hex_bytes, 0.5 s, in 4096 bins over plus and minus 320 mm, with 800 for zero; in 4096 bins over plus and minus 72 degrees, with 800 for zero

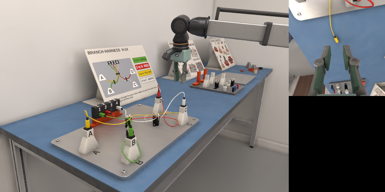R 160 223 997, 7 99 14, -74 -5 67, 25. Base. Camera 383, 1 29 96, 100 -2 0

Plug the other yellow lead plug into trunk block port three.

8037FD8738117F67FABD7800800800
